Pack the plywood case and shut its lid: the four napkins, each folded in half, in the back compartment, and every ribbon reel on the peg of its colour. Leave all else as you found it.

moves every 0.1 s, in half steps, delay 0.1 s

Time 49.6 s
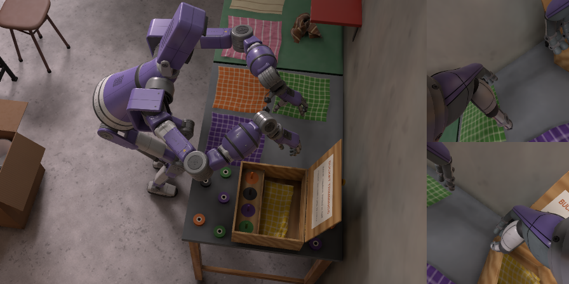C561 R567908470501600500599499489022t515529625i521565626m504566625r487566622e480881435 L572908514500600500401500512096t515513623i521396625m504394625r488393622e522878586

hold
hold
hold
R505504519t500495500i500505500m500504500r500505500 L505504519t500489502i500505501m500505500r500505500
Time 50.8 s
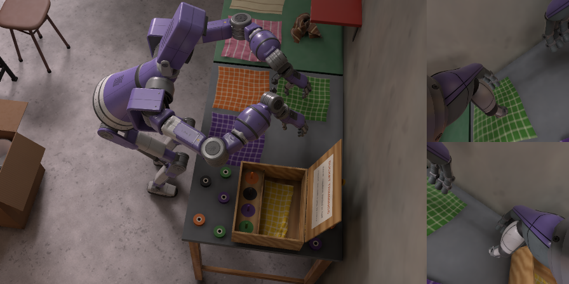C561 R575914498500600500599500487044t515517625i521577626m504576625r487577622e495881449 L581914542500600500401500514052t515486624i521419625m504419625r488419622e522882608

R526516586500502500500 L530516585t500497500i500503500m500503500r500504500e485514556
R528518586500502500500 L530518585500502500500t500497500i500502500m500502500e484514552
R528516584 L530516583t501487498i500508499m500504499r500502500e483510549
R526520584500502500500 L530520583500502500500t500498500i500502500m500501500
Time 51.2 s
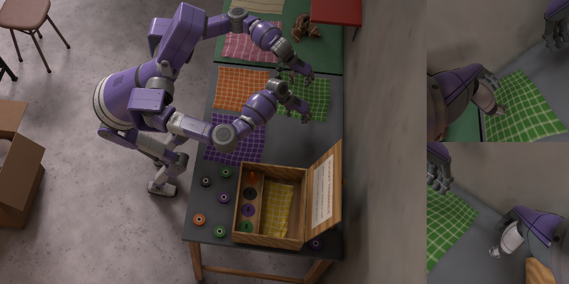C561 R581917516500600500599500485044t515517625i521577626m504576625r487577622e504881464 L588917560500600500401500515044t515483624i521424625m504423625r488423622e518885620

R528522586 L532524584t500502500i500499500
R528534577499504498500 L533532578500502500500
R527548567 L532548568
R525564553 L529564552500502500500i500499500
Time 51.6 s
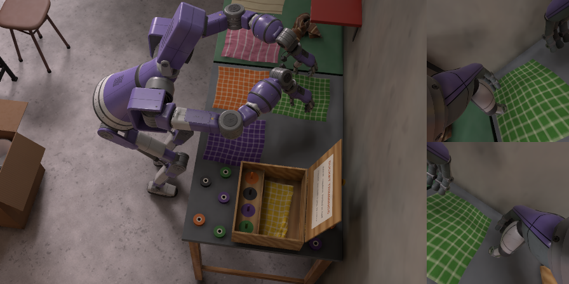C561 R587923533500600500599500483044t515517625i521577626m504576625r487577622e510883481 L594923577500600500401500517043t515482624i521425625m504424625r488423622e515889629

R523574537502502499500 L525574537500502500500
R514572521e501532527 L517572522500502500500
R507564510e500526515 L507564510
R501550502 L501548504
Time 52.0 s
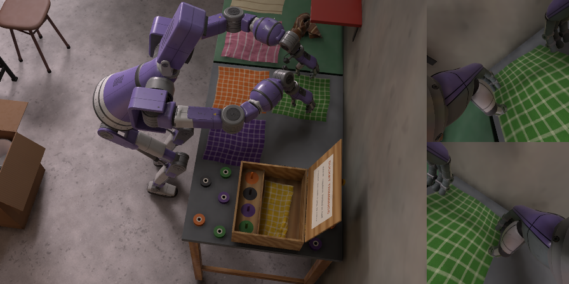C561 R591938540500600500598501482044t515517625i521577626m504576625r487577622e511890492 L599938584500600500402500518044t515483624i521424625m504424625r488423622e513895631

R500534500 L500534500
R500518500 L500520500
hold
hold
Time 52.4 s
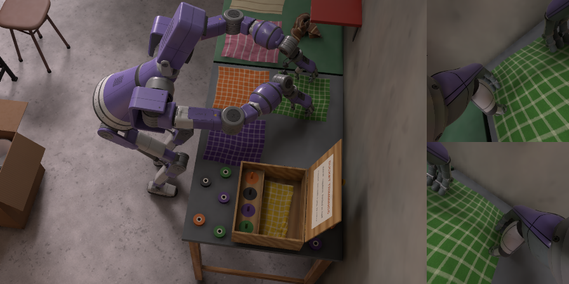C561 R591944541500600501598500482044t515517625i521577626m504576625r487577622e511894492 L599944584500600500402500518044t515483624i521424625m504424625r488423622e513899631

hold
R500506500 L500504500
R503516503498500501500 L503512503
R504520505 L504518505
R501514504 L503514503
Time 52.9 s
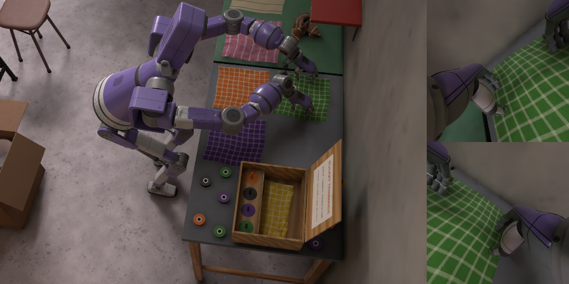C561 R591945541500600500598500482044t515517625i521577626m504576625r487577622e511895493 L599945584500600500402500518044t515483624i521424625m504424625r488423622e513899631

R500508500 L500508500
R500506500 L500506500
R500506500 L500506500
R500508500 L500508500
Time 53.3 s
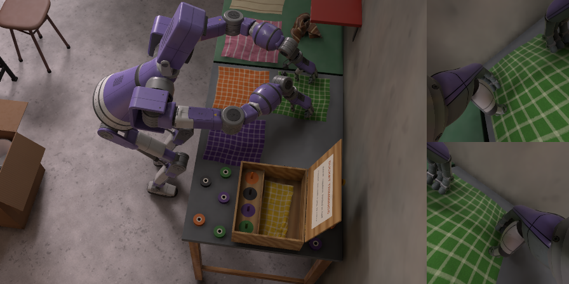C561 R591948541500600500598500482044t515517625i521576626m504576625r487577622e511896494 L599947585500600500402500518044t515483624i521424625m504424625r488423622e512901631

L500510500
Li500499500
Rt501500500
Ri501499500
Lm499499501
hold
Rm499501500
Li500499501
Rt501501499 Lt501500501
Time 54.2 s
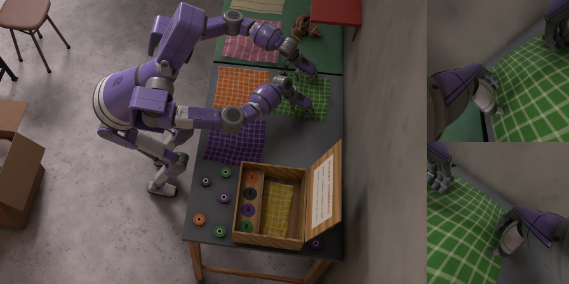C561 R591948541500600500598500482045t515517624i521576626m504576625r487577622e511896494 L599948584501600500402501518043t515483624i521424625m504424625r488423622e512901631

Rt500505500i500494500m500495500r501495500 Lt501495500i500504500m500505500r500505500
Lt500495500i500506500
R500510500r500495500 L501510502t500494500m500505500r500505500
R500510500t500505500i500493500m500495500r500495500 Li500506500m500505500r500505500
Rm500495500r500495500 Lt500495500i500501500m500505500r500505500
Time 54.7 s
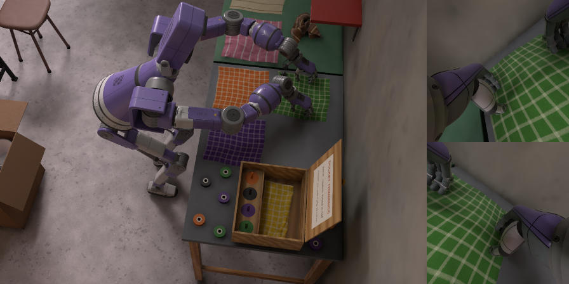C561 R591948541500600500598500482040t515519625i521574626m504572625r488573622e511896494 L599947584501600500402501518038t515480624i521426626m504428625r488428622e512901631

R500508500t500506500i500495499m500495500r500495500 Lt500495500m500505500r500505500
Rt500506500i500498499m500495500r500495500 Lt500494500i500501499m500505500r500505500
Rt500506500m500495500r500495500 Lt500493499m500505500r500505500
Rt500506500m500495500r500495500 L501508502m500505500r500505500
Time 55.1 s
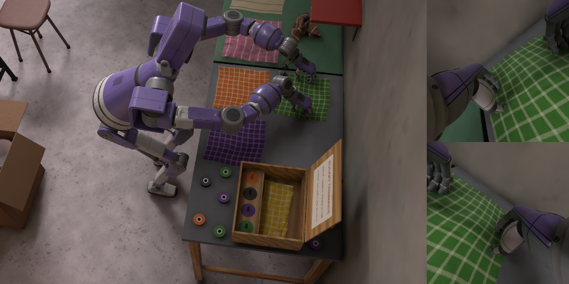C561 R591948541500600500598500482032t515522625i521571625m504566625r488567622e511896494 L599947585501600500402501518033t515477625i521425626m504434625r488434622e512901631

R502510499t500507499m500495500r500495500 Lt500498499m500505500r500505500
Rt500503499m500495500r500495500 Lm500506500r500505500
R501508498m500495500r500495500 L501510502r500505500
Rm500495500r500495500 Lt501488497i500506499m500503498r500497500
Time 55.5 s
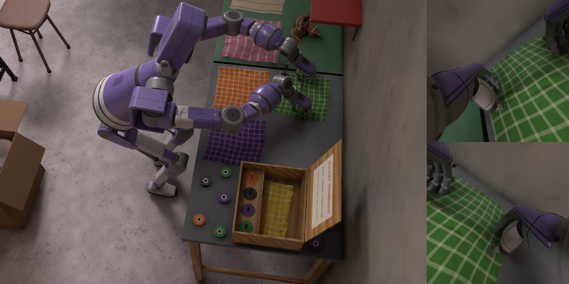C561 R591948542499600500598501482028t514523625i521572625m504560625r488560622e511896494 L599947585501600500402501518026t515474624i521427625m504438626r488440622e512901631

Rt501502500m500495500r500495500 Lt502475492i500513497m501506496r500496500
Rm500495500r500495500 Lt504466486i499519495m501509495
Rm500494500r500495500 Lt503475489i499517495m501509497r500499500
Rm500494499r500494500 L498506501t502487495i499512497m500507499r500502500
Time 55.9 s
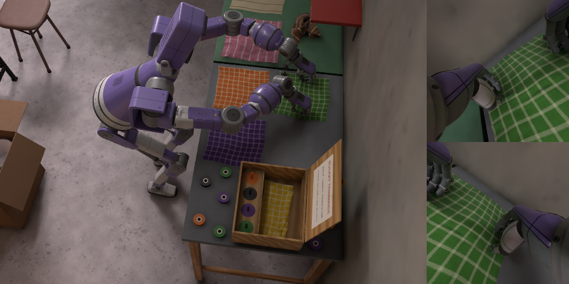C561 R591948542500600500598500482026t514522625i521571625m504555626r488554622e511896494 L599948585501600500402501518000t517453618i521437623m504444622r488438622e512901631

Rt500504499m500498499r500497500 Lt501493498r500504500
R500500500t501518496i500493499m501496498r500505500 L500500500500500500500t498518510i501497503m499497504r500505500
R502500499t503530491i499485497m501494497 L502502499t498515508i501498502m500499503r500506500
Rt504536486i499480494m501491495 Lt498512507i501499502m500500503r500506500
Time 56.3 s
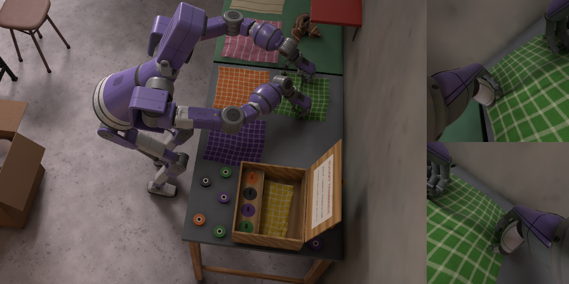C561 R591948541499600500598500482020t515526624i521571625m504551625r488551622e511896494 L599948585501600500402501518000t517447617i520439624m504449623r488441622e512901631

Ri499484495m501491496r500500499 L500504500t499502502i500501501m500503501r500506500
Rt501515493i500490496m501492497r500497500 Lt499499501m500503501r500506500
Rt501511495i500489497m500497499r500496500 Lt500497501i500503501m500504501r500506500
Rt501510496r500497500 Lt500496500i500504500m500501500
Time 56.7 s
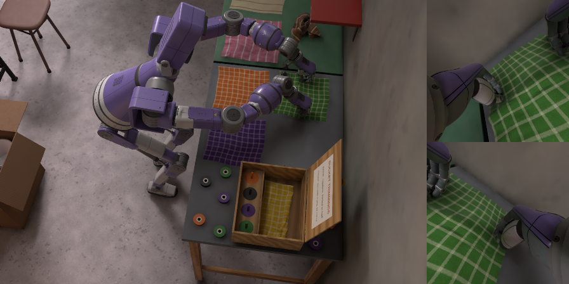C561 R591948541500600500598500482000t518551617i521559623m506543622r488555621e511896494 L600947585501600500402501518000t515459624i521440625m504450625r488448622e512901631

Rt497486507i500504503m498507504r500498500 Lt500495500i500505500
Rt497488507i500501502m499508504 Lt500495499i500506499m500499499
Ri500500502r500499500 Li500505500
Rt498489502i500499500m500514502r500508500 L500506500t500503500i500501500m500495500r500492500
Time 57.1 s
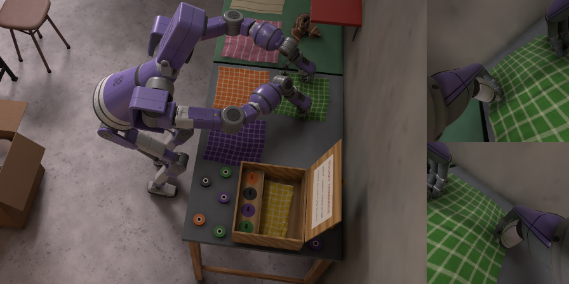C561 R591948541500600500598500482000t517545622i521561625m504547624r487552622e511896494 L600947585501600500402501518000t515456625i521444626m504450626r488452622e512901631

R502492501t499487500i500505500m500511499r500513500 L500498500501500502500t500512499i500494499m500490500r500490500
R502486501t500483500i500513499m500515499r500519501 L500492500501502504500t500516499i500486499m500487500r500482500
R502488501t500482501i500516500m500515500r500518500 L502490499t500520500i500481499m500483500r500481500
R500496500t500482501i500517500m500517501r500518500 Lt500519500i500482500m500487500r500480500
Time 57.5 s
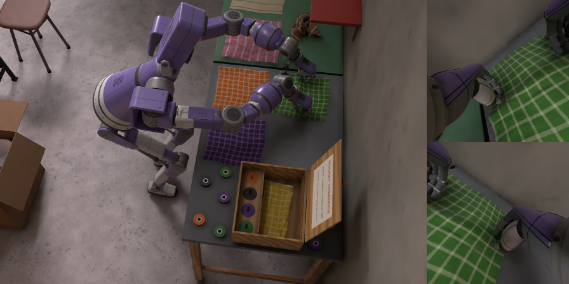C561 R592946542500600500598500482018t515530624i521565626m504561625r487563622e511895495 L600947585500600500402500519009t515464624i521440625m504441625r488442622e513900630

Rt500482500i500517500m500519500r500513500 L500498500t500519500i500483500m500485500
Rt500486500i500513500m500517500r500513500 Lt500518500i500484501m500483500r500486500
Rr500510499 Lt500516500m500484500r500487500
Li500494500
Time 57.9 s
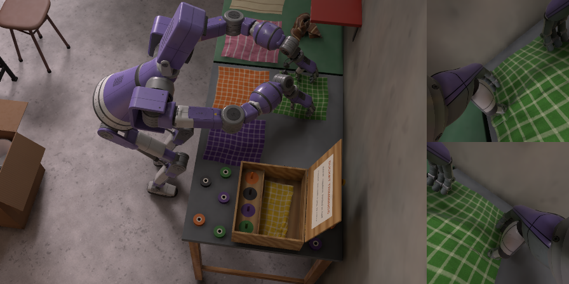C561 R592945542500600500598500482060t515509625i521586626m504583625r487582622e511895495 L600946585499600500402499519051t515486624i521418625m504422626r488422622e513900630

R500500500502502499500 Lt500504500
Lt499500500
R500500500500500500500 Lt500499500
hold
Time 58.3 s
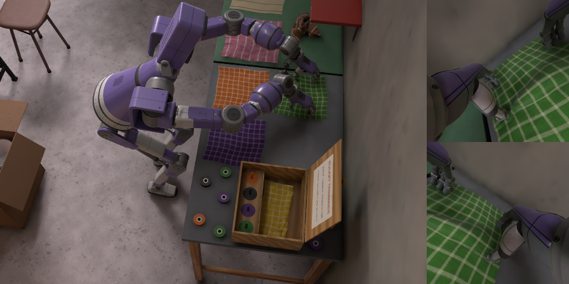C561 R592945542500600501598500481068t515505625i521588626m504588625r487589621e511895494 L600946585499600500402499519069t515496625i521412625m504412625r488412622e513900630

hold
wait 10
R500502500 L500502500
R500504500 L500504500
R500508500 L500508500
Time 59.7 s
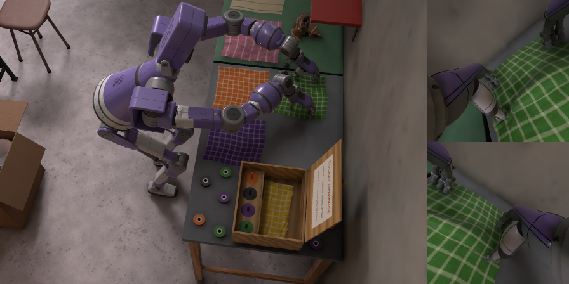C561 R592946542500600500598500481068t515505625i521588626m504588625r487589621e511895495 L600946585499600500402499519068t515495625i521412625m504412625r488412622e513900630

R500510500 L500508500
R500510500 L500508500
R500508500 L500508500
R500510500 L500510500
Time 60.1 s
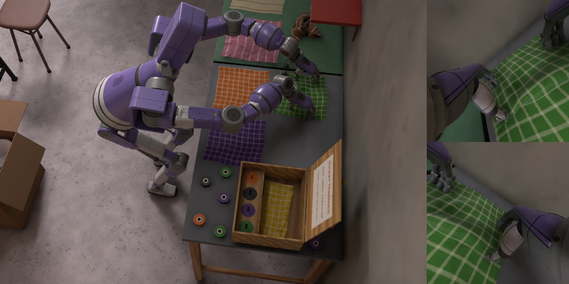C561 R591947542500600500598500481068t515505625i521588626m504588625r487589621e511896495 L600947585499600500402499519068t515495625i521412625m504412625r488412622e513901630

R500510500 L500512500t500499500
R500512500500500500500
hold
Lt500498500
L500512500
hold
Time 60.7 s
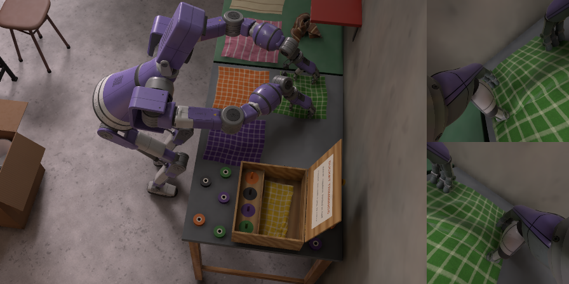C561 R592948542501600500598499481069t515505625i521588626m504588625r487589621e511896495 L600948585500600500402500519069t515496624i521412625m504412625r488412622e513901630

Rt501501499
Lt499497500
hold
Rm500501501
Lt500497500m501499501
Rt501502501
Rt501506501i500497500m500497501r500496500 Lt500495500i500504500m500503501r500503500
Rt501508501i500492500m500491500r500490500 Lt500490500i500509500m500509500r500508500
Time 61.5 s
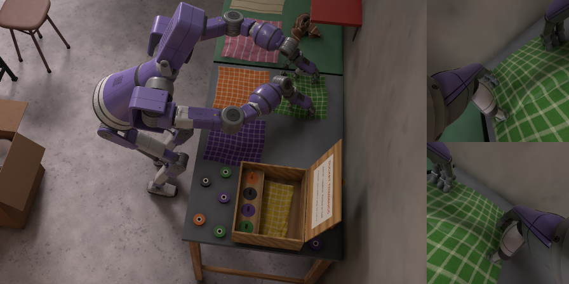C561 R591948542501600500598499482069t515505624i521588626m504588625r487589621e511897495 L600948585500600500402500519068t515495624i521412625m504412625r488412622e513901630

R502512499i500489500m500489500r500489500 L500514500t500492500i500504500m500502500r500506500
Rt500506500i500495500m500497500r500495500 Lt501478498i500510499m500507499r500504500
Rt500501500i500496500m500501500r500497500 Lt502464494i499516498m501512499r500502500
Rt501515499i499494499m500496499r500498500 Lt503461492i499519498m501514499r500503500
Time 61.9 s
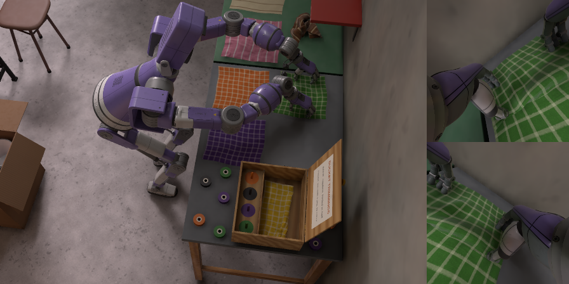C561 R592948542501600500598499482061t515506624i521579626m504586625r487579621e511896495 L600948585500600500402500519057t515489624i521420625m504414625r488418622e513901630

Rt502529497i499486498m501491499 L502512501500500500500t503464490i500517497m500513498r500506500
Rt503539492i499480496m501487498 Lt501484495i500511498m500514499r500511500
R499510498t503539491i500482496m501487498r500497500 Lt499502502i500504500m500512500r500512500
Rt503529492i500487497m500488499r500492500 L500510500t498510505i500499501r500510499
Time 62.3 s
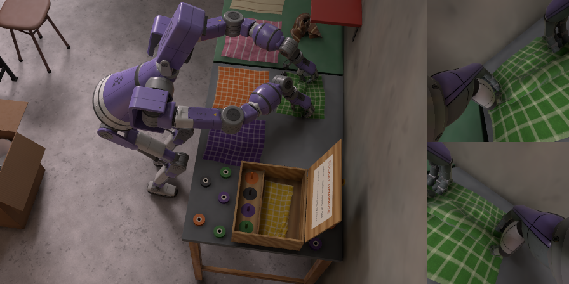C561 R591948542500600500598500482025t516531622i520564623m504577624r487577621e511896495 L600948585500600500402500519004t518453616i521439622m504427624r488427622e513901630

Rt500504500i500494500m500490500r500488500 L498512501t498511505i500498501r500508499
R498508501t499493504i500498501r500489500 L496514501t499509504m500505501
R498510501t499491504i500499501r500491500 Lt500507503i500497502m500504501
Rt499491504i500500501m500496501r500494500 Lt500506502r500502500
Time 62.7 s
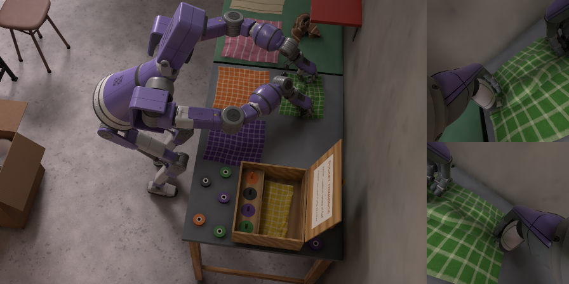C561 R592948541501600500598499482008t516541620i521558623m505569623r487565621e511897495 L600948584501600500402501519015t515464622i520438624m504430624r488436621e513901630

Rt499492502i500502501r500496500
Rt499493502i500502501r500497500 Lm500504500r500502500
Lt500502501
Rt500495501i500501501 Lt500502501i501498500
Rt500501500i500498500m500496500r500499500 Lt500497499i500501499m500506499
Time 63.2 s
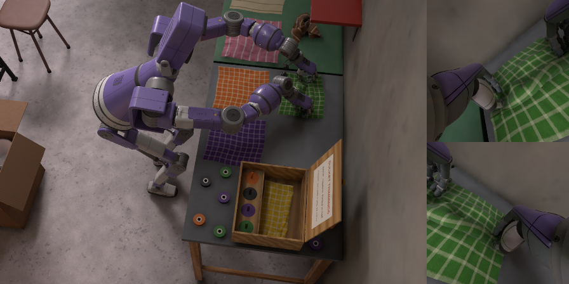C561 R592948541501600500598499482016t515533623i521560624m504568625r487560621e511897495 L600948584501600500402501519020t515468624i520437625m504430625r488439621e513901630

Rt501512497i500491498m500493499 L497514503t501485495i500507497m501509498
Rt503524490i500485494m500489497 L497512503t503474489i499514495m501513497
R498510501t503526489i499484494m500487497r500499500 Lt503473488i500515495m501513497
Rt503522490i499486494m500489497r500498500 Lt502482491m500510497r500501500
Ri499485494m500494499r500497500 Lt502483492i500512496m500509497r500502500
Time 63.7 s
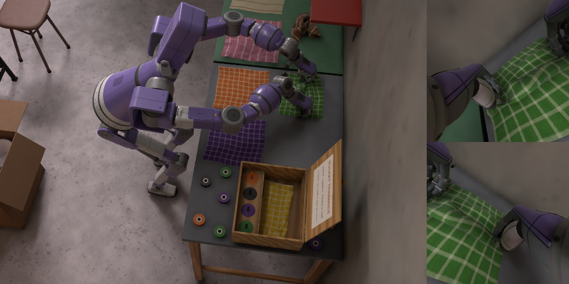C561 R592948542501600500598499482000t515543620i521555624m504560623r487559621e511897495 L600948584501600500402501519001t516455619i520443622m504436624r488439621e513901630

Rt504518492i499482493m500495499r500496500 Lt502483492i499513496m500508498r500503500
Rt504519491i499481492m500495499r500496500 Li499514495m500506499r500503500
R499510498m500494498 Lt502482491i499515495m500506499r500503500
Rt505521490i502479492m500494498r500497500 Lt502481490i499516494m500507498r500503500
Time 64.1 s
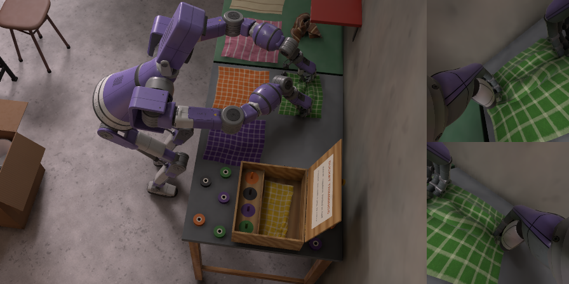C561 R592948542501600500598499482000t513545620i518556625m504556623r487555621e511897495 L600948585500600500402500519000t517454619i521442624m504442623r488442621e513901630

hold
R499510496r500498500 Lt502480490i498517493m501507498r500502500
Rt505523489i501478491m501493498r500497500
R498510499t505523488i501478490
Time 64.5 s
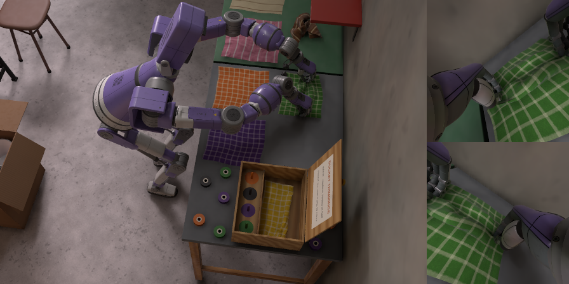C561 R592948542501600500598499482000t514544621i518555625m504555623r487552621e511897495 L600948585500600500402500519000t517453620i521442624m504444623r488444621e513901630

Rt505524488i500477490m501492497 Lt503479489i500518493r500501500
Rr500498500 Lm500507498
hold
Ri498481491 Li499519492r500501500
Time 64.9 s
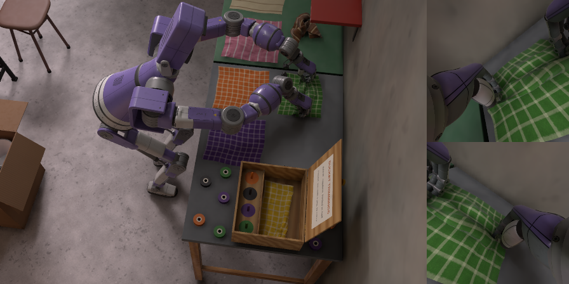C561 R592948541501600500598499481000t514550619i521550625m505552623r487549622e511897495 L600948584500600500402500519000t516453620i520442625m504444623r488446621e513901630

R502502499500500500500m500493497r500499500 L502502499500500500500t503478488m501507497r500502500
hold
R502502499t505519489 Li502520492
Rt506520489i498481491
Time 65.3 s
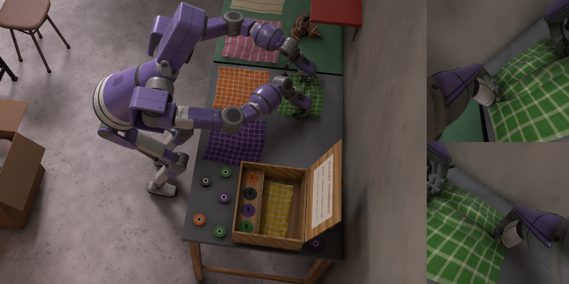C561 R592948541501600500598499481000t513550619i521550625m504552623r487548622e511897494 L600947584500600500402500519000t515453620i517442625m504445623r488448621e513901630

hold
L501502502t504477488
R500496500i498481490r500499500 L501498502
R500492500m500493497 L501494502m501507497
R500484500 L499486502
R500476500 L499478502
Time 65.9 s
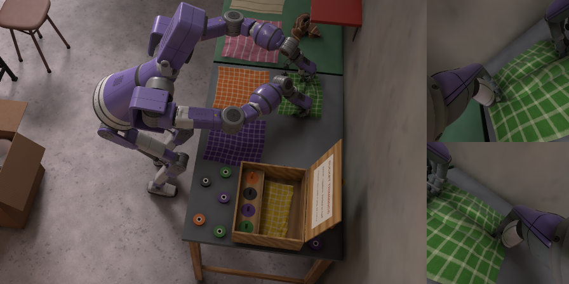C561 R592947541501600500598499481000t513550619i521549625m504552624r487547622e511896494 L600947584500600500402500519000t515453621i517442625m504445624r488448621e513901630

R500468500i498481491 L498470501
R498466501 L498466501i503521491r500501500
R498464501501498502500t506521489 L498464501500498500500
R498464501m501493497r500504500 L498464501
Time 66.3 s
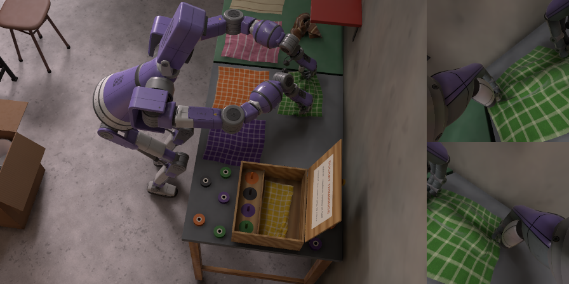C561 R592941541501600500598499481000t513550619i521549625m503552624r487547622e511893494 L600941585500600500402500519000t516453621i517442625m504445624r488448621e513898631

R500462500t505514493i499486494m501495498 L498464499
R498464501t503506496i500491496m501497499 L498466501
R498472501498500501500t503498500i502496499m501499501 L500472500
R500480500t503493501i505499500m500501501 L500478500
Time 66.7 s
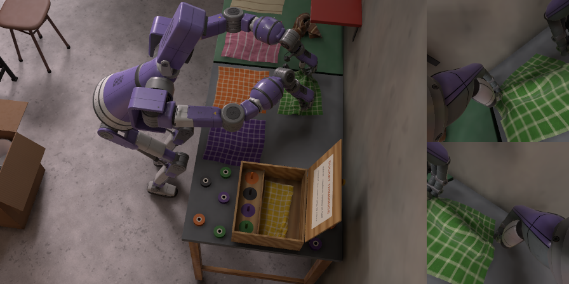C561 R591933541500600500598500482000t510548620i517551626m503552625r487551622e511890494 L599933585500600500402500518000t517453621i519442625m504446624r488449621e513896631

R501490502i501501500 L500490500501500502500
Rt500494501
hold
Ri501503501
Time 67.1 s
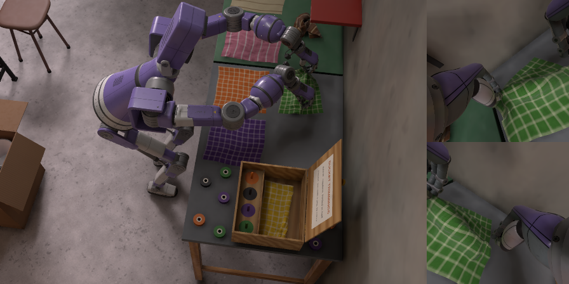C561 R591930541500600500598500482000t512543621i522548625m503553626r487551622e511888494 L599931585500600500402499518000t517453621i519442625m504446624r488449621e514894630

Ri501504502
R500504500t501493501i502511503m500506500r500506501
R500508500t501482502i502519503m500516500r500515501
R502514501t501476502i501523502m501520500r500519500
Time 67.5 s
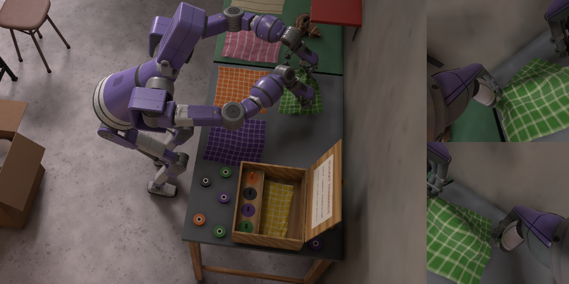C561 R591931542500600500598500482002t513538621i523554627m503556625r487554622e511888494 L599931585500600500402500518000t517453621i519442625m504446624r488449621e514894630

R503518503i500519501m501514500r500521500
R503524503501498502500t501489501i499515499m501510500r500513499
R503528503i498506498
R503530503500498500500t501499501i498502498e499510502
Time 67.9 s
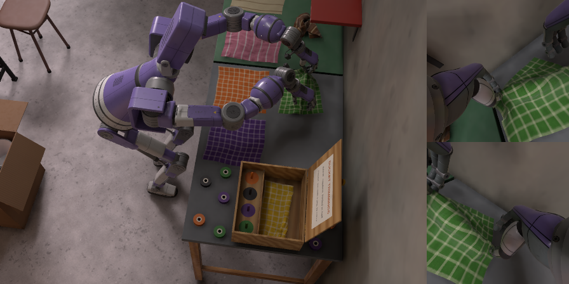C561 R592935542499600500599501483044t514517623i524577628m504574626r487576622e511890495 L599931585500600500402500518000t517453621i519442625m504446624r488449621e514894630

R502530506r500501500e499508502
R503528503t501501501i499499499
R503528503502498499500
R503524503t501501500
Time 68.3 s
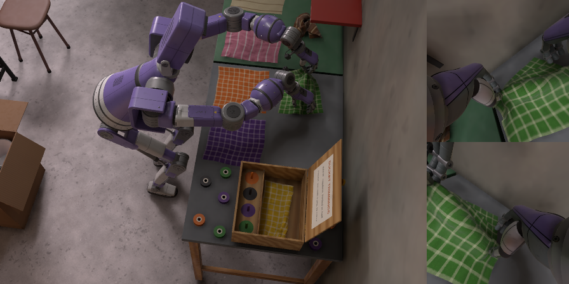C561 R593941543500600500599500484045t514516624i522576626m504576626r487577622e511892496 L599931585500600500402500518000t517453621i519442625m504446624r488449621e514894630

R502520501
R501516502
R501512502
hold
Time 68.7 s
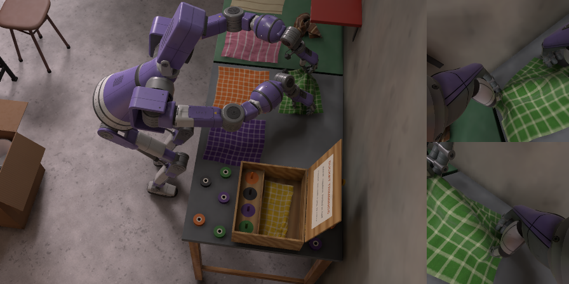C561 R593945543500600500599500484044t515517624i521576625m504576626r487577622e511895497 L599931585500600500402500518000t517453621i519442625m504446624r488449621e514894630

R502502499
hold
R500500500
hold
R500502500
R500504500
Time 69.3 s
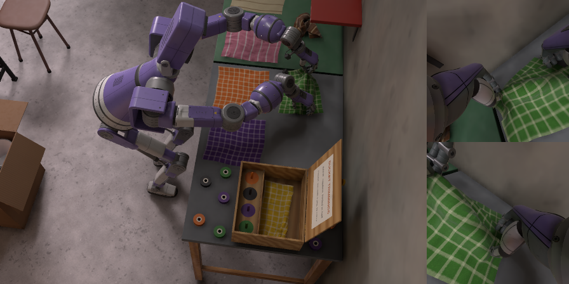C561 R593946543500600500599500484044t515517624i521576625m504576626r487577622e511895497 L599931585500600500402500518000t517453621i519442625m504446624r488449621e514894630

R500506500
R500504500
R500504500
R500506500
